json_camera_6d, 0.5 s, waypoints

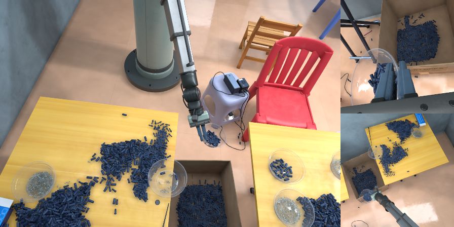R 160 116 1101, 27 93 25, -96 26 10, 10. Camera 1377, 7 -53 -84
{"arm": {"position": [0.160, 0.116, 1.101], "rotation": [-0.027, 0.270, -0.963, -0.962, 0.256, 0.098], "gripper": 0.010}}

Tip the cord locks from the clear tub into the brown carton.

{"arm": {"position": [0.161, 0.235, 1.100], "rotation": [0.154, 0.237, -0.959, -0.961, 0.263, -0.089], "gripper": 0.008}}
